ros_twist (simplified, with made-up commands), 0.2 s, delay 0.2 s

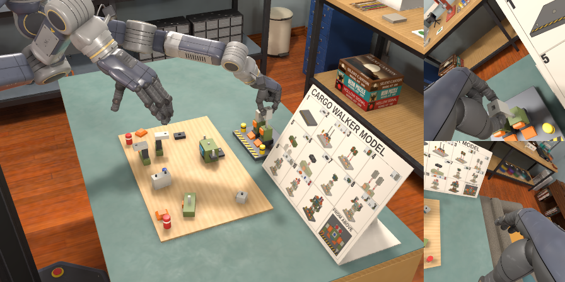R 483 -61 411, 0 0 -100, 100 0 0, 96, tips 15 -12 123, 21 106 124, 4 106 125, -13 107 122, -28 104 102. L 691 428 142, 1 1 -100, -76 -65 -2, 8, tips 15 -30 124, 16 -62 126, 6 -45 62, -10 -43 56, -22 -42 51. Base. Camera 827 -809 914, -20 78 -59, 97 25 -1

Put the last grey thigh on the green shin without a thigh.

right_twist: {linear: {x: 0.000, y: 0.000, z: 0.000}, angular: {x: 0.00, y: 0.00, z: 0.00}}
right_gripper: {position: 0.096}
right_thumb: {thumb_x: 0.000, thumb_y: 0.000, thumb_z: 0.000}
right_index: {index_x: 0.000, index_y: 0.000, index_z: 0.000}
right_middle: {middle_x: 0.000, middle_y: 0.000, middle_z: 0.000}
right_ring: {ring_x: 0.000, ring_y: 0.000, ring_z: 0.000}
right_little: {little_x: 0.000, little_y: 0.000, little_z: 0.000}
left_twist: {linear: {x: -0.001, y: -0.001, z: -0.102}, angular: {x: 0.00, y: 0.00, z: 0.00}}
left_gripper: {position: 0.000}
left_thumb: {thumb_x: 0.000, thumb_y: 0.000, thumb_z: 0.000}
left_index: {index_x: 0.000, index_y: 0.000, index_z: 0.000}
left_middle: {middle_x: 0.000, middle_y: 0.000, middle_z: 0.000}
left_ring: {ring_x: 0.000, ring_y: 0.000, ring_z: 0.000}
left_little: {little_x: 0.000, little_y: 0.000, little_z: 0.000}
cmd_vel: {linear: {x: 0.000, y: 0.000}, angular: {z: 0.00}}
